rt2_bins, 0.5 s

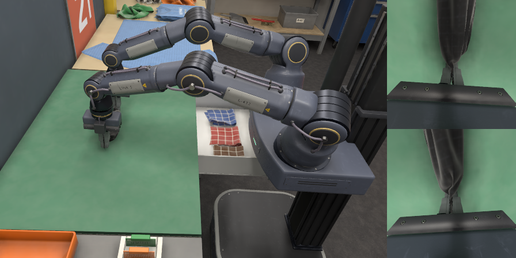R 679 -162 752, 3 0 -100, 100 1 3, 4. L 674 44 752, 3 0 -100, -100 -1 -3, 3. Base. Camera 414 822 1443, -3 -79 -61, -100 -2 7

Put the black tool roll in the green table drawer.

0 124 127 144 128 128 128 246 125 127 144 128 128 128 255 128 128 128
